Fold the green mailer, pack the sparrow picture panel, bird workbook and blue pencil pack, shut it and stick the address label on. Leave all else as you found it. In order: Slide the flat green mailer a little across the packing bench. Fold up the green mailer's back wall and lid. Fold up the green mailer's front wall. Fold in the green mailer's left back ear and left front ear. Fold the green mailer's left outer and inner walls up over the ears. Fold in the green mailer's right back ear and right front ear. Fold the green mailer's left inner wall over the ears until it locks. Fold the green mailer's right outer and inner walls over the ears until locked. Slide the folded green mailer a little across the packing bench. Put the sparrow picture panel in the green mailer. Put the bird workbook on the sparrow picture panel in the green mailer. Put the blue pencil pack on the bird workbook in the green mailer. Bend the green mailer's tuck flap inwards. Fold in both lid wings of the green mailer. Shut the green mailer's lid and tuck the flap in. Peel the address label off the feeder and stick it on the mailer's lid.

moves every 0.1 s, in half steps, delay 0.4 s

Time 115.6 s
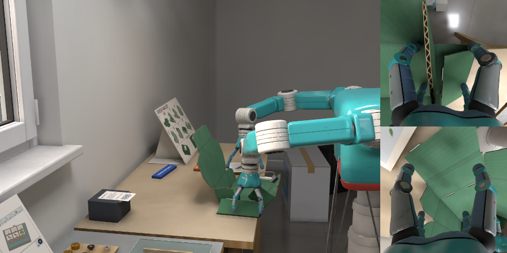C513 R556653731497598482500482402126t500427623i573500623m500573623r427500623e611591787 L551663651498600495554496416113t500563623i561500623m500437623r434500622e559585586

Li504500500r506500502
Rr501500500 Li504500500r506500502
Li505500500
Rr502500501
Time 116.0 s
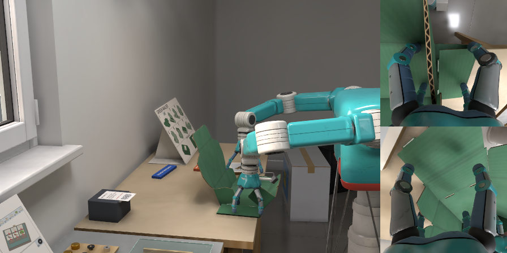C513 R555655729497598482499482402126t500427623i573500623m500573623r426500623e610592786 L551664651498600495554497416113t500563623i561500623m500437623r436500623e559585586

R500498500 Lr506500501
R500496509 Lr506500501
R499494522 Li506500499
R501492539
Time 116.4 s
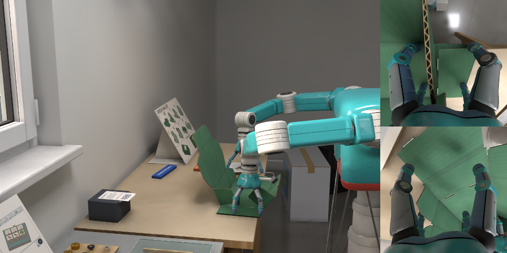C513 R555655729497598482499482402126t500427623i573500623m500573623r427500623e610592786 L551664651498600495554497416112t500563623i561500623m500437623r437500623e559585586

R504490553r499500500
R518490549 L507510499497500498500i506500499
R537490528502500501500 L507508499494500499500
R543490501507500499500e518484517 L507506499490500501500
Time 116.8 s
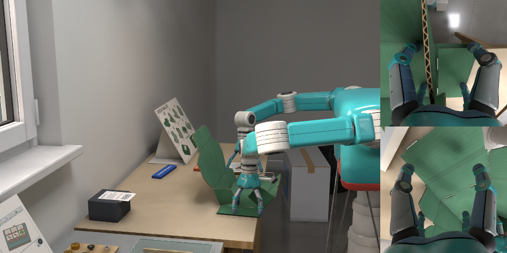C513 R555655731497598482499482402126t500427623i573500623m500573623r428500624e611592787 L551664651498600495554497416112t500563623i561500623m500437623r437500623e559585586

R538494473510500499500e495486497 L507506499490500501500
R524504454513500498500 L507506499490500501500i507500499m500501501
R505518438516498495500 L507506499489500503500r502500500
R494520446515498497500 L505506498489502503500r501500500
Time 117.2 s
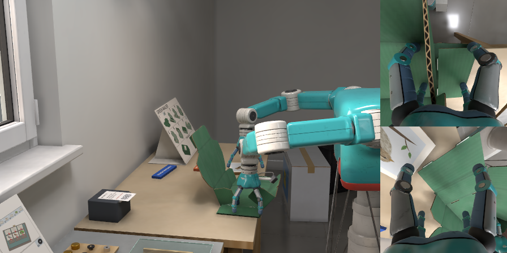C513 R559653741497598482499482402126t500427623i573500623m500573623r427500623e618590793 L551663651499600493554495416113t500563623i562500623m500437623r437500623e559585587

R495510472 L505508498490502501500i508500498r497500499
L505508498r495500499
Lm500501500
Li508500498
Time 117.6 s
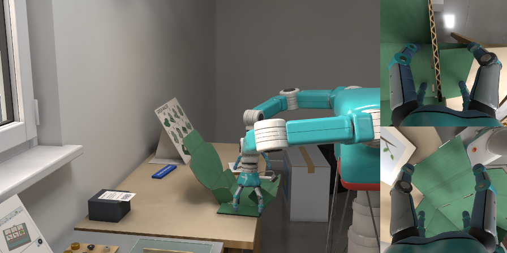C513 R564655732499600492499492400126t500427623i573500623m500573623r427500623e613590788 L551663651497599488555492417113t500563623i561500623m500437623r442500624e559584590

hold
Lm500502501
R497488494498498499500t500508500i492500500m500492500r508500500
R490468485496496500500t500513500i488500500m500488500r512500500
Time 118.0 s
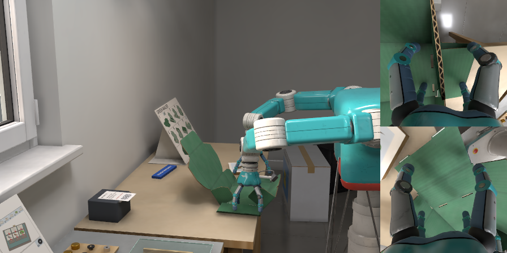C513 R563656728499600495500495400126t500427623i573500623m500573623r427500623e610591785 L551663652496599486554490417112t500563623i562500623m500437623r439500623e559584591

R482456476495494502500t500512500i489500500m500488500
R480458470494492503500t500509500i489500500m500489500r509500499 Li508500498
R477466464494492503500t500506500i489500500m500489500r510500499
R474474457491490504500t500505500i489500500m500489500r511500500 Li509500498
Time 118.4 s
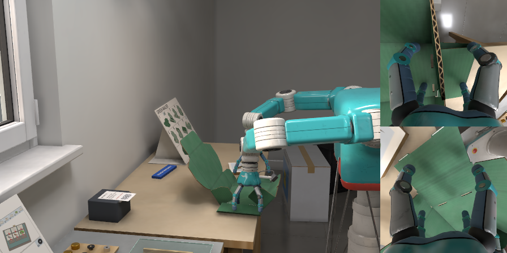C513 R563655727499600494501494400124t500431623i568500624m500568624r431500624e609590785 L551663652496599486554490417112t500563623i562500623m500437623r438500623e559584591

R470482451491488504500t500505500i489500500m500489500r511500500
R467484445491488504500t500506500i489500500m500489500r512500500
R467484437491488504500t500507500i489500500m500488500r511500500
R467488437493488505500t500508500i488500500m500488500r512500500
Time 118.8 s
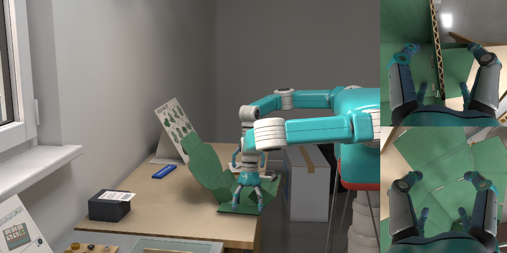C513 R557647720498599489507489401097t500444623i554500624m500554623r445500623e606588781 L551663652496599486554490417112t500563623i562500623m500437623r438500623e559584591

R467490437492490507500t500509500i488500500m500488500r512500500e476500454
R466492439490490506500t500508500i490500500m500495500r511500500e477500452 Lm500503501
R464496443490488506500t500511500i494500500m500494500r505500500
R463496444492486507500t500512500i496500500m500496500r505500500
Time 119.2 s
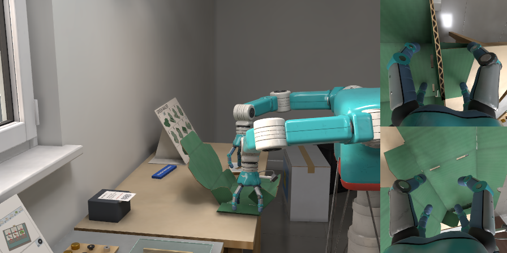C513 R550644707496598482516483403077t500451623i542500624m500541623r457500623e600588773 L551663652496599486554490417112t500563623i562500623m500437623r438500623e559584591

R463496447492488507500t500503499i494500498m500493498r506500498
R463496447492488507500t500512497i480500493m500479493r521500493
R465496448492488507500t500503499i497500499m500497499r503500499 Li510500498
R470498448492488507500t500511497i489500496m500489496r511500496
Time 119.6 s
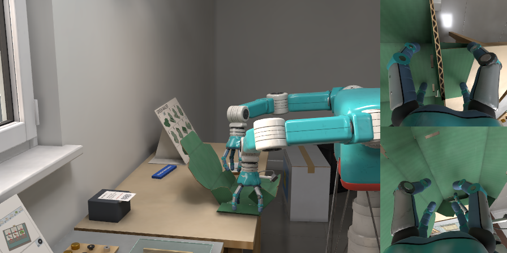C513 R541643694494597475526477406057t500462623i531500624m500533624r468500623e595589762 L551663652496599486554490416112t500563623i562500623m500437623r438500623e559584591

R474498448494490506500t500499501i510500503m500510503r490500503
R479498444497494505500
R482500442t500496502 Li510500498
R487502442500500500500
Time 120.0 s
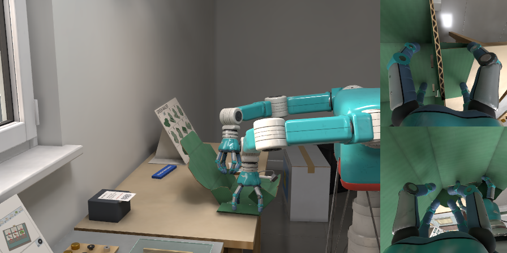C513 R533643682492595468536473411036t500472622i521500620m500521620r479500620e591591749 L551663652496599486554490416112t500563623i562500623m500437623r438500623e559584591

R488504447
R492504457 Li510500498
R494508469
R495518481
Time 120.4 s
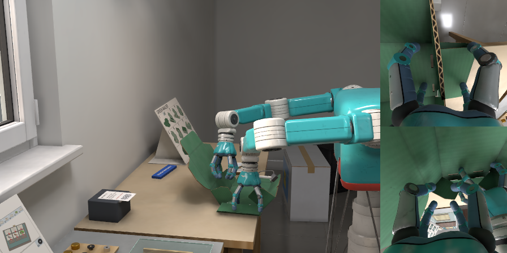C513 R528643670491594466540472413044t500471623i528500623m500528623r472500623e589591736 L551663652496599486554490416112t500563623i562500623m500437623r438500623e559584591

R497524489
R500524496
R501524498
R500522500
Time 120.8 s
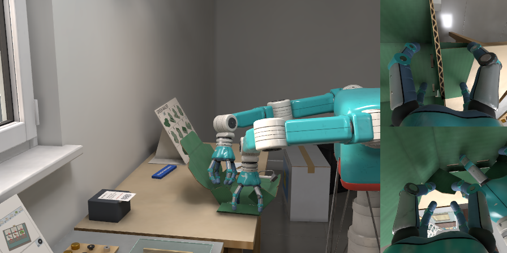C513 R526645662492594466540472413045t500471623i529500623m500529623r471500623e590591722 L551663652497599486554490416112t500563623i562500624m500437623r438500623e559584591

R502516501
hold
Li511500497
R500498500 Lm500503502
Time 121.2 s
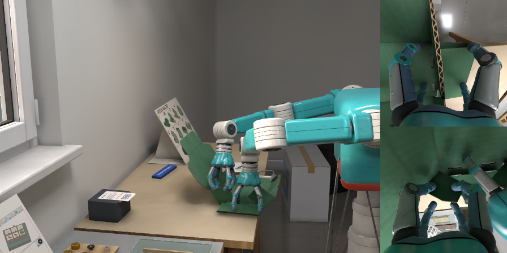C513 R526651661492594466540472413045t500471623i529500623m500529623r471500623e591593718 L551663652497599486554490416112t500563623i562500624m500437623r438500623e559584591

hold
hold
R503496506 Lm500503501
R506496515
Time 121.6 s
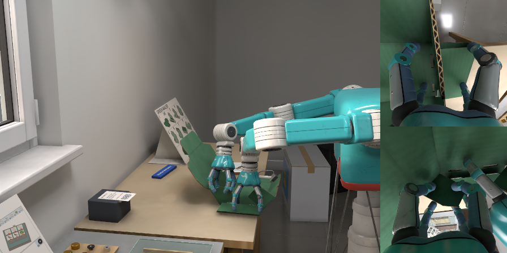C513 R526653661491594466540472413045t500471623i529500623m500529623r471500623e591595718 L551663652497599486554490416112t500563623i562500624m500437623r438500623e559584591

R505498519
R505500519e495498529
R505498516 Lm500503500
R504496514
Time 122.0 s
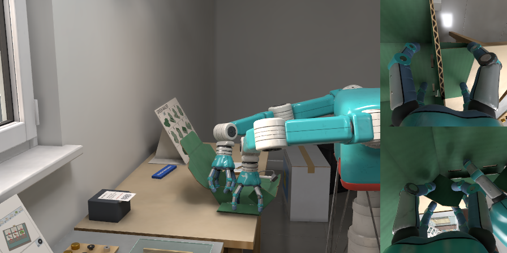C513 R527652662491594466540472413045t500471623i529500623m500529623r471500623e591595719 L551662652496599486554491416112t500563623i563500623m500437624r438500623e559584591

R503498511
R502498508
Li510500497
hold
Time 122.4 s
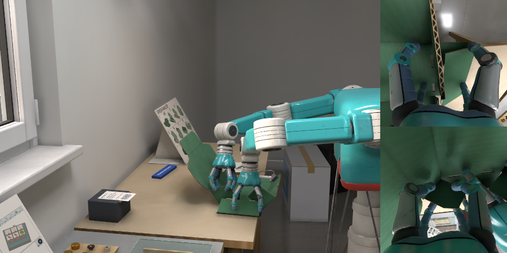C513 R528653665492594466540472413046t500471623i529500623m500530623r470500623e590595725 L551662652496599486554490416113t500564623i563500623m500437623r437500623e559584591

Lt500498501
Rr501500500 Li510500497
L508508498t500497501
L507508499491500500500
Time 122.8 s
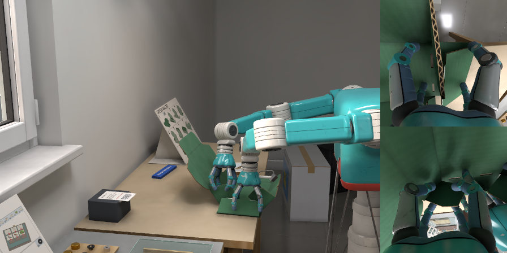C513 R528653667492594466540472413046t500471623i529500623m500530623r470500623e590595728 L551663652497599486554490417113t500564623i563500623m500437623r437500623e559584591

L507506499487500502500
L507506499487500502500t500497500
R500494500r501500500 L507506499488500500500
R501480498 L507506499490500501500
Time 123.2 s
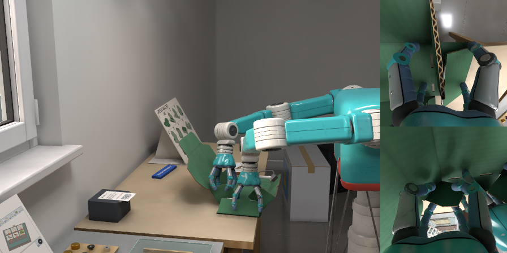C513 R528653667492594466540472413046t500471623i529500623m500530623r470500623e590595728 L551663652496599485554490417113t500564623i563500623m500437623r437500623e559584591

R501464498
R505452507 L506508497
R511452520 Lt500497501i509500498m500503502
R524468543509506496500
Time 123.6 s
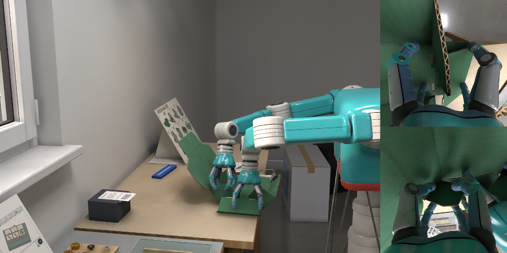C513 R528652667492594466540472413046t500470623i529500623m500530623r470500623e590595728 L551662652495598479554486417112t500563623i563500623m500437623r437500623e558583595

R539488566517512491500 Li508500498
R550498586519512490500e507486585 Lt500496500
R556504601519512490500e516486597
R560508605518512492500e524492599
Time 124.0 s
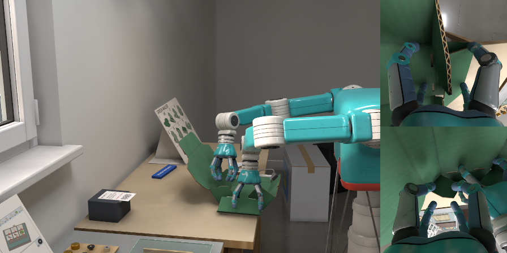C513 R529643670492594467539473412046t500470623i529500623m500530623r471500623e589591732 L551662652494598479555485418112t500563623i564500623m500437623r437500623e558583596

R562512606517512494500e529494595
R559520607516512493500e535498589 Li507500498m500502500
R555528605516514493500e540504583
R547534591515514494500e533502563 Lt500497501
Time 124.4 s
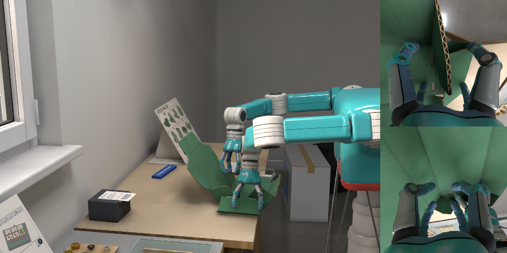C513 R541643690495598481529483406046t500470623i529500623m500530623r471500623e591588750 L551662652494598479555486417112t500563623i564500623m500438624r437500623e558583596

R538540575512512495500e531510550
R529550558509512496500e526520535 Li507500499
R523560545508512498500
R514554524
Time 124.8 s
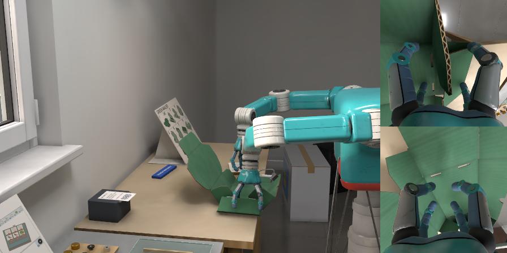C513 R554649713498600493518494402046t500470623i529500623m500530623r471500623e599587770 L551662652494598479555485418112t500563623i564500623m500437623r437500623e558583596

R506544506501502498500 Li506500499
R500532500 Lt500496501
R500522500
R503514499r499500500
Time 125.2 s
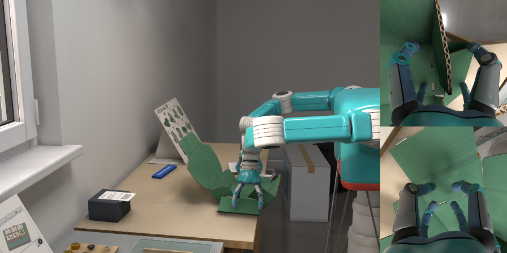C513 R560661725500600500510500400046t500470623i529500623m500530623r471500623e605591779 L551662652494598479555485418112t500563623i564500623m500437623r437500623e558583596

hold
Ri501500501r498500501 Li506500499
Rm500500501
Li505500499
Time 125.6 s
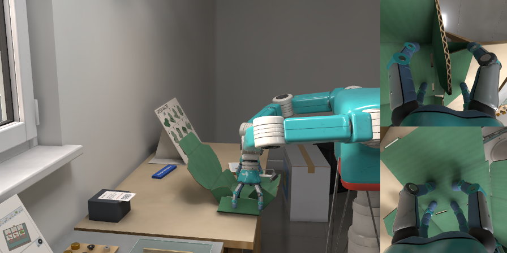C513 R560666725500600500509500400046t500471623i529500623m500530623r472500623e605595778 L551662652495598479555485418112t500563623i563500623m500437623r437500623e558583596

Rt500500501 L505502496t500497501
Rr497500501 L504496493
L502490492
Rt500499501 L500484491m500499500
Rm500500501r497500502 L496478491
Ri502500501 L492476491i499500500
Rr496500501 L492474493t500500499i496500500
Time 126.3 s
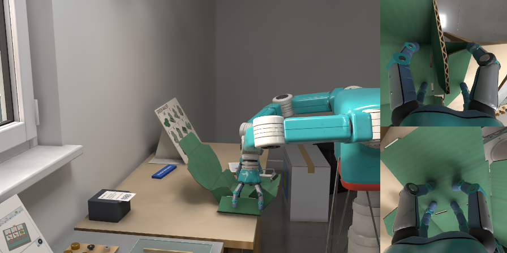C513 R560666725501600500509500400046t500471623i529500623m500530623r471500623e605595778 L551661651495597478555484418109t500562624i564500623m500439624r437500623e558583596

Rr496500501 L497470498t500502499i495500501
L497462501
Ri502500501 L497454501t500502500
L499444502e502466497
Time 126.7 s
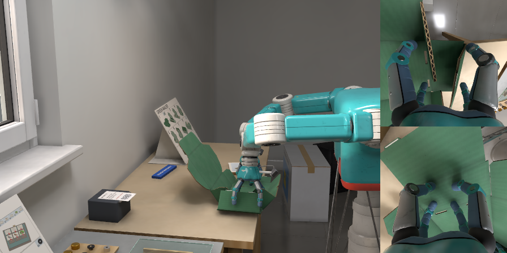C513 R560666725500600500509500400046t500471623i529500623m500530623r471500623e605595778 L550657649495597477555484418109t500560624i567500622m500438624r437500623e558581594

Rr495500501 L500436504e503460499
L500426504e505456498
L500424504
Ri503500501 L500452504
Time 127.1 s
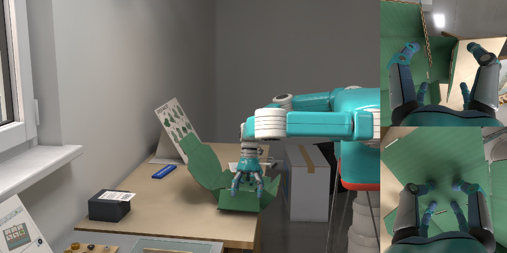C513 R560666725500600500509500400046t500470623i529500623m500529623r471500623e605595778 L550648649495597477554484418111t500562623i563500623m500438624r437500623e559576592

Rt500499500m500501501 L499482502
hold
Rr496500502
hold
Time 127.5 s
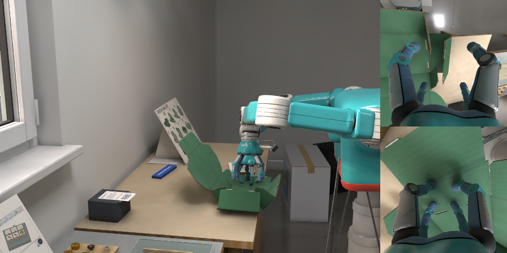C513 R560666725500600500509500400046t500470623i529500623m500529623r470500623e605595778 L550633650494597477554484418111t500562623i563500623m500438624r437500623e560567591

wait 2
L497500501
R502514501501502498500
hold
Ri504500501
hold
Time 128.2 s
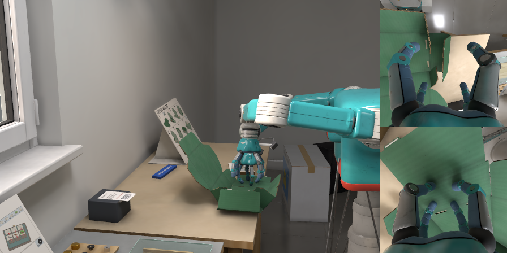C513 R560666725500600500509500400046t500470623i529500623m500529623r470500623e605595779 L550633650494597477554483418111t500562623i563500623m500438624r437500623e560566591

L508494507509500500500t500509500i509500500m500491500r492500500
L517486519523504504500t500510500i510500500m500490500r490500500
Rm500502501 L528482527531506506500
L535488531533506507500
L543496538530506512500m500499500
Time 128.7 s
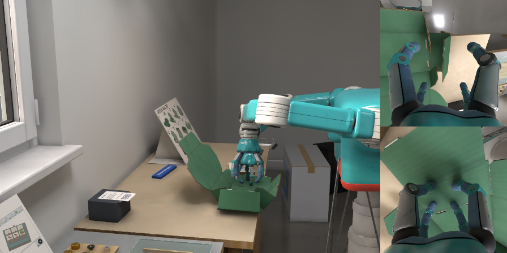C513 R560666725500600500509500400046t500470623i530500623m500529623r471500623e605595779 L550633650494597477554483418111t500562623i563500623m500438624r437500623e560566592

Rr495500501 L552504546521504519500
L560516552513502526500
L568528559506500531500
Rm500503501 L563540552503500531500
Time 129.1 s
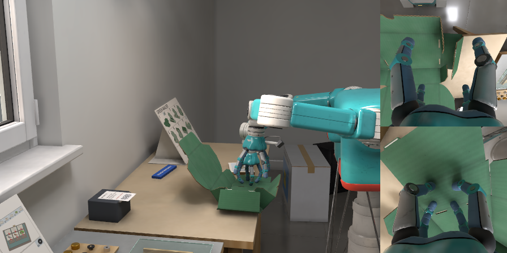C513 R560666725500600500509500400046t500470623i530500623m500529623r471500623e605595779 L555630656490599498552503414126t500573623i573500623m500428623r427500623e561566585

L544546536502500529500
L528548520504498525500
L515550511505500519500
Rr494500502 L501544507502500513500e502526529
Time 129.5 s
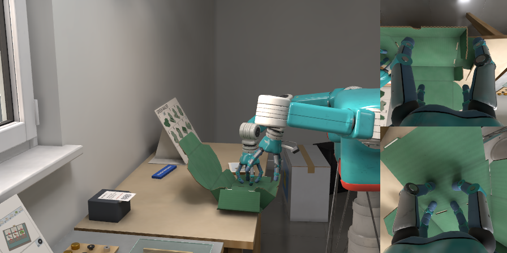C513 R560666725500600500509500400046t500470623i530500623m500529623r471500623e605595779 L568634667472595509547522415126t500573623i573500623m500427623r427500623e559567595

L485530506502500505500
L475514507499500497500
L469500506497500489500
Rt500500501i503500502 L466494508495500481500
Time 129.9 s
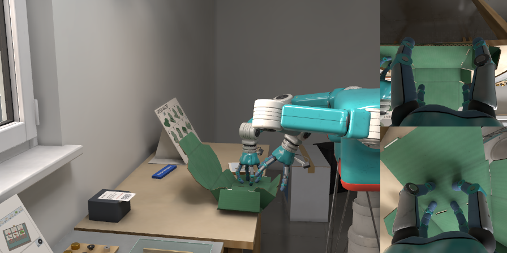C513 R560666725500600500509500400046t500470623i530500623m500529623r471500623e605595778 L575645673454588512542534416126t500573623i573500623m500427623r427500623e560574610

Rm500504501 L463496509494500474500
L463502509493500468500
L466510508492500466500
Ri504500501 L475520507493500468500
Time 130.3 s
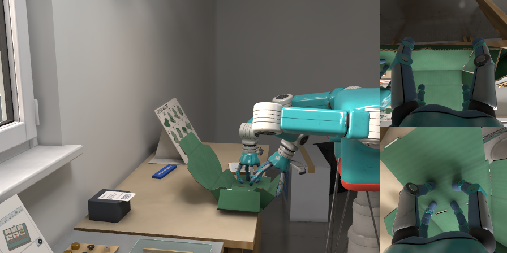C513 R560666725500600500509500400046t500470623i530500623m500529623r471500623e605595778 L570649674455589511543533416126t500573623i573500623m500427623r427500623e559575610

L488530505493500471500
L499538502494500474500t500499500
L506544497495500476500i498500501
Rt500499500m500503500 L509544496495500484500
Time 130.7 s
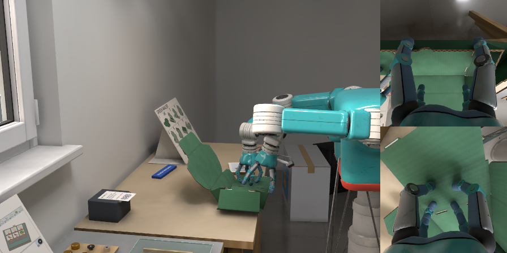C513 R560666725501600500509500400046t500470624i530500623m500530623r470500623e605595778 L563650676476597506549517414126t500573623i573500623m500427623r427500623e559576606

L508538498e502520508
L505530498
Rm500501501 L503524499
L500518500
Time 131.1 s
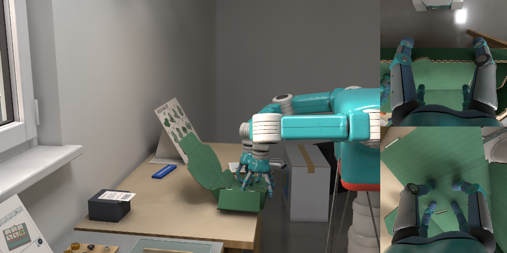C513 R560666725500600501509500400046t500470624i530500623m500530623r470500623e605595778 L563658676497600501550502414126t500573623i574500623m500427623r427500623e559584606

L500512500
L500512500
Rm500499501 Li501500500m500501500r501500501
hold
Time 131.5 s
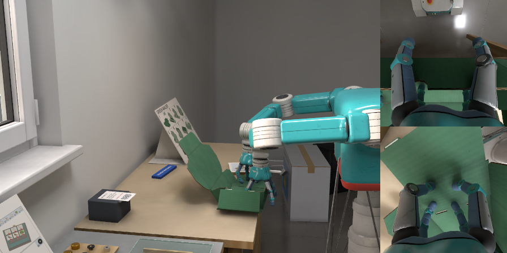C513 R560666725500600500509500400048t500470623i530500623m500532623r470500623e605595778 L565665676500600500551500414126t500573623i572500623m500427623r427500623e559587607

Rm500499500 Lm500501500r502500501
hold
R503500502t500490500i513500501m500508500r486500501
R504474505t500480499i524500500m500518500r475500500 Lm500502501r503500501
